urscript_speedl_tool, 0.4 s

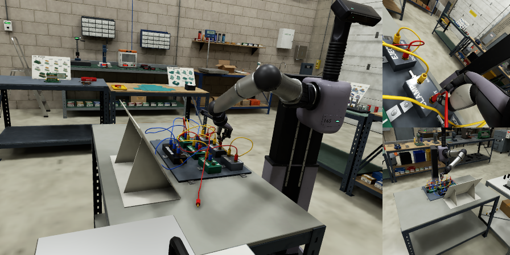R 178 407 1196, -9 99 13, 79 -1 61, 0, tips 13 31 104, 14 46 105, 5 37 62, -9 34 55. Base. Camera 503, 2 29 96, 100 -8 0

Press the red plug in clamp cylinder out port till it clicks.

speedl(in_tool([-0.009, 0.001, 0.045, 0.00, 0.00, 0.00]), a=5)
rq_move(255)
set_thumb([0.002, 0.026, -0.010])
set_index([0.004, -0.029, -0.010])
set_middle([-0.002, 0.000, -0.008])
set_ring([0.002, 0.000, -0.006])
set_base([0.000, 0.000, 0.000])
